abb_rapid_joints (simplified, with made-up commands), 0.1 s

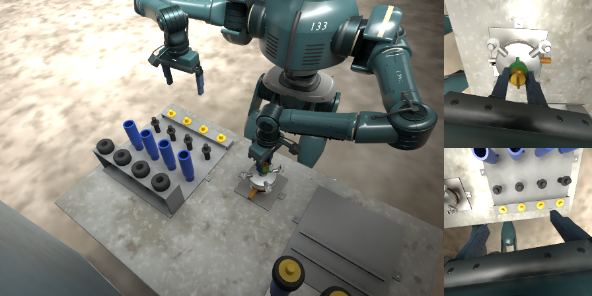R joints 112 70 -94 127 -74 99 -121, 337 -272 1027, -1 -1 -100, 0 -100 1, 110. L joints 87 22 -102 107 -97 78 -21, 389 38 847, 1 0 -100, 96 -29 1, 29. Torso joints 362. Base. Camera 868 186 1537, -54 -34 -77, -48 88 -5
T_ROB_R: MoveAbsJ [111.8,69.7,-93.5,127.2,-73.5,99.4,-121.4], v10, fine, tool0;
T_ROB_R: g_MoveTo 110.0;
T_ROB_L: MoveAbsJ [87.0,22.3,-101.9,106.8,-97.2,78.2,-21.2], v10, fine, tool0;
T_ROB_L: g_MoveTo 29.0;
Set_torso [362.4];
Set_base [0.0,0.0,0.0];

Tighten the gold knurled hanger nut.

T_ROB_R: MoveAbsJ [111.8,69.8,-93.6,127.3,-73.6,99.3,-121.4], v10, fine, tool0;
T_ROB_L: MoveAbsJ [87.9,21.9,-103.0,106.4,-96.3,77.6,-50.3], v50, fine, tool0;
T_ROB_L: g_MoveTo 26.1;
Set_base [-0.1,0.0,0.0];
